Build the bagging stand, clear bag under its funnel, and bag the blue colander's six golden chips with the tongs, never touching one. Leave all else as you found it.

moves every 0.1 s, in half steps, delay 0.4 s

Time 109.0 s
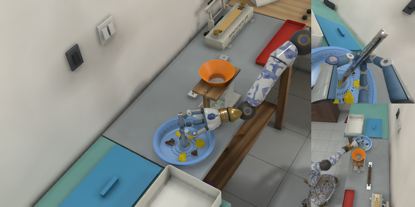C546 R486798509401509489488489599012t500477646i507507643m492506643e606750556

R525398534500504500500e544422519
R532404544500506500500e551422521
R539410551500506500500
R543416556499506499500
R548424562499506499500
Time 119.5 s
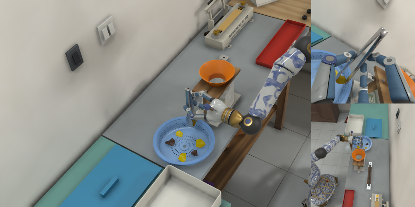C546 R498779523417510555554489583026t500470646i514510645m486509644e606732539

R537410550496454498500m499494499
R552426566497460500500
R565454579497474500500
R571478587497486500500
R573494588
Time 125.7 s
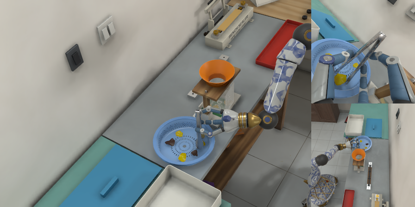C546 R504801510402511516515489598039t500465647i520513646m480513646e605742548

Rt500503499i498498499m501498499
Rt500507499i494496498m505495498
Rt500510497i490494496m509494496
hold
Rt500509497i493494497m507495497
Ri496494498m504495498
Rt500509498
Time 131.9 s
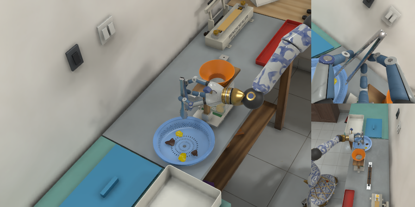C546 R490775521408511538537489592031t500466646i515511644m485511643e606731538

hold
R501504499
Rm501499500
R500500500i500500501
hold
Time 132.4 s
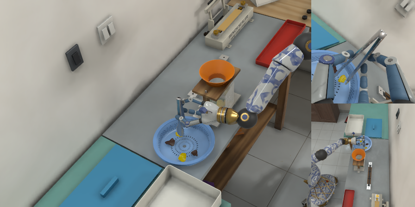C546 R488792519408511538537489592031t500466646i514511644m485511644e602742536

R493504507500508500500
R484514515500518500500i499500500m500499500
R479526519501522499500
R482532519501522499500
R490536512500516500500i500499500
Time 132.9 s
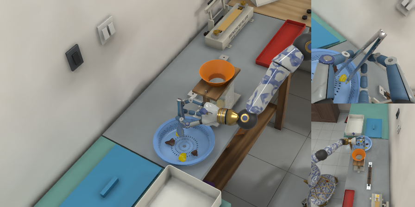C546 R488792519408511538537489592031t500466646i515511644m486511644e601743535

R496536504t500502500
R501524501m501499500
R501508501
hold
hold
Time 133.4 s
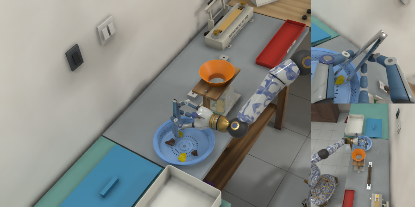C546 R484800523416512553552488585031t500466646i514512644m485511644e599756527

Rt500501500i502497502m494500502
Rt500500501i501497502
Rt500501500
R500500500i501499500
Rt500506498i497497498m505497498
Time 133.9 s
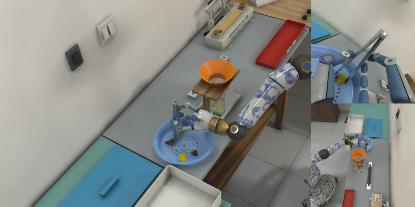C546 R484802524416511553552489585031t500466647i515512645m486511644e599756527

Rt500509497i493495496m509494496
Rt500510497i491493495m510493496
hold
Rt500507498i494495497m503497499
Rt500507498i496495498
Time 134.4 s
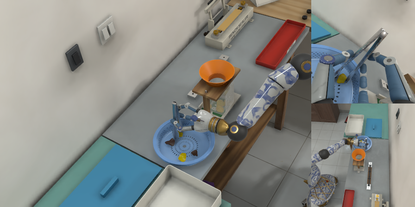C546 R484802523416511553552489585029t500467646i514510645m484510645e599757527

Rt500508498
Rm502498499
Ri497494498
R500492500
R500470500
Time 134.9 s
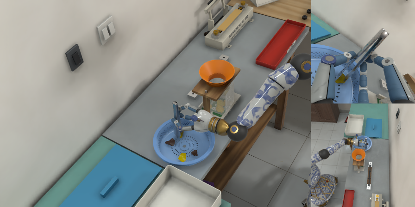C546 R484802523416511553552488585019t500471645i509508643m489507643e599757527

R503444500500498500500
R510416505499492501500
R518398511499484501500t500508498i498493498m502497499
R530390518499474501500
R542392522497464503500e563382592
R549394523497460503500e578388594
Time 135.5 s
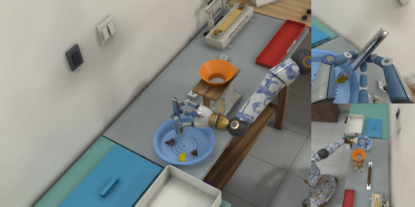C546 R484791523415511551550489586019t500471646i509508644m489507643e600748530

R551396526496458501500
R551400529497460500500
R555404536499462501500
R563420548499468501500t500509497i497493498m501496500
R571440562499474501500
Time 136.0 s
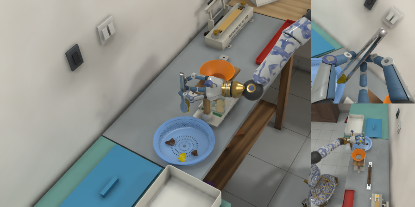C546 R495763528403511522521492597019t500471646i509507644m490507643e617718552

R576462574499484501500
R576480583499490501500
R576490585
R569504581
R548532559500500500500
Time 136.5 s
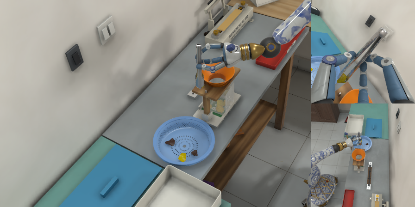C546 R512745541401510497497493600019t500471646i509507645m490507644e643704569

R525554534
R511558515
R504546504t500510497i498492497m500496499
R500524500
R500508500
